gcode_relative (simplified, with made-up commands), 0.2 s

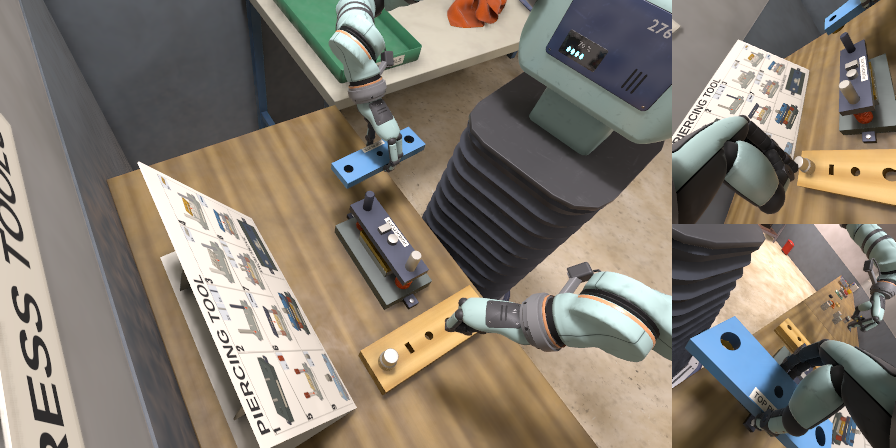R 336 -194 160, -1 -1 -100, 13 99 -1, 48, tips 13 10 105, 20 71 105, 5 70 106. L 492 131 187, 0 0 -100, -55 83 0, 0, tips 18 -37 68, 15 -41 105, 5 -37 63. Base. Camera 784 114 741, -40 -35 -85, -75 66 9

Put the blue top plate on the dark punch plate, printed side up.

T1 G91 G1 X12.0 Y19.4 Z8.8 A0.3 B0.0 C-15.0 S33.3
T2 G91 G1 X0.0 Y0.0 Z0.0 A0.0 B0.0 C0.0 S0.6
